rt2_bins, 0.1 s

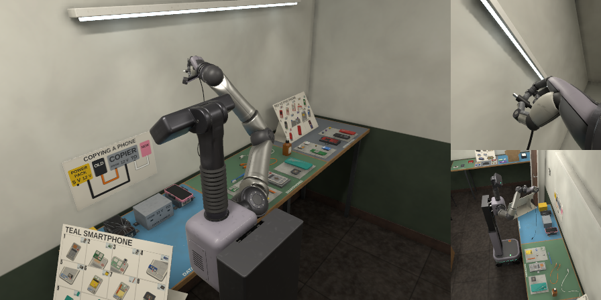R 507 -326 683, 82 -19 -55, 47 -33 82, 2, tips 17 28 90, 16 46 91, 5 39 52, -8 37 47. Base. Camera -437 433 917, 64 -63 -44, -72 -69 -5

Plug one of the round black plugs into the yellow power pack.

0 119 133 116 134 136 124 254 128 130 127 128 126 127 128 128 128 128 128 128 128 128 128
